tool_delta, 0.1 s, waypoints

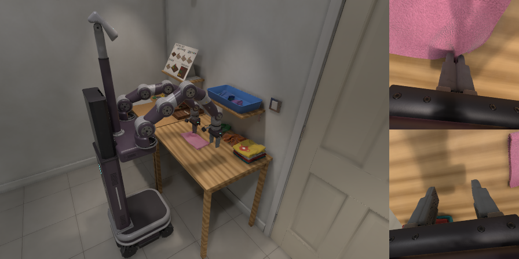R 154 833 1245, 0 100 1, -55 -1 84, 56. L 19 914 1545, 1 100 1, -54 0 84, 4. Base. Camera 951, 1 50 86, 100 -2 0

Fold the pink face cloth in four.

R500500500 L520503458500500500496 B500501500
